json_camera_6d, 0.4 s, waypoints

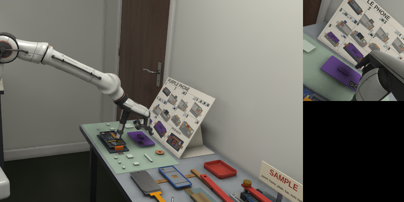R -74 154 1480, -4 95 30, 90 -10 42, 100, tips 21 -16 175, 21 148 176, 9 62 105, -14 57 94, -30 55 84. Base. Camera 1395, 8 -96 -28
{"arm": {"position": [-0.074, 0.154, 1.480], "rotation": [-0.429, -0.286, 0.857, 0.903, -0.098, 0.419], "gripper": 0.100, "thumb": [0.021, -0.016, 0.175], "index": [0.021, 0.148, 0.176], "middle": [0.009, 0.062, 0.105], "ring": [-0.014, 0.057, 0.094], "little": [-0.030, 0.055, 0.084]}, "base": [0.000, 0.000, 0.000]}

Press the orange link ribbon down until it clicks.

{"arm": {"position": [-0.071, 0.155, 1.482], "rotation": [-0.428, -0.286, 0.857, 0.903, -0.099, 0.418], "gripper": 0.099, "thumb": [0.021, -0.016, 0.176], "index": [0.021, 0.148, 0.176], "middle": [0.009, 0.062, 0.105], "ring": [-0.014, 0.057, 0.094], "little": [-0.030, 0.056, 0.084]}, "base": [0.000, 0.000, 0.000]}
